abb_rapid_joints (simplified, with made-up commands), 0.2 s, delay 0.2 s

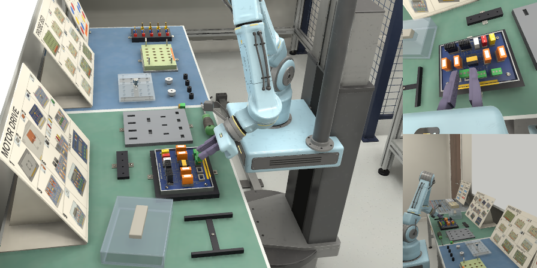R joints -40 31 36 130 -117 78 -53, 352 355 84, 81 -1 -59, -1 -100 -1, 20. Torso joints 420. Base. Camera 562 1447 852, -16 -82 -54, -99 16 4
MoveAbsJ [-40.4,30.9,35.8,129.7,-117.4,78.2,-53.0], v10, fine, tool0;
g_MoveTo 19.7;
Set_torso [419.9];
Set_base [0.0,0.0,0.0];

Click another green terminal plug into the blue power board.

MoveAbsJ [-42.4,33.7,34.1,130.3,-121.2,80.5,-50.0], v60, fine, tool0;
g_MoveTo 0.0;
